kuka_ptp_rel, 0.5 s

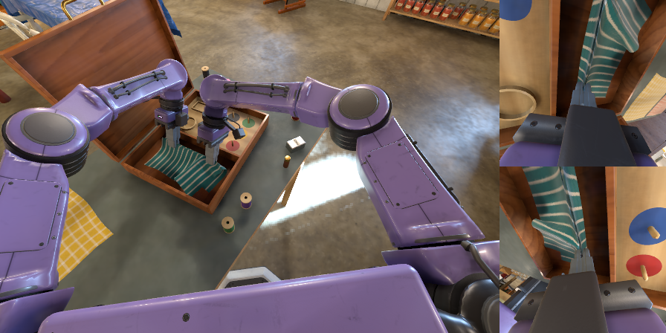R joints 98 1 66 61 -20 -90 19, 500 67 45, -33 22 -92, 76 -51 -40, 3. L joints 100 11 52 48 -20 -116 -56, 584 191 45, -33 22 -92, -76 51 40, 3. Torso joints 680. Base. Camera 119 -8 582, 53 -6 -84, -12 -99 0

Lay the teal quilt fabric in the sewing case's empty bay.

R: PTP_REL {A1 -0.48, A2 0.14, A3 -0.06, A4 -0.75, A5 0.24, A6 0.02, A7 -0.77}
R: GRIP(3.4)
L: PTP_REL {A1 -1.20, A2 -1.52, A3 -0.07, A4 -3.12, A5 0.97, A6 -1.47, A7 -0.34}
L: GRIP(4.0)
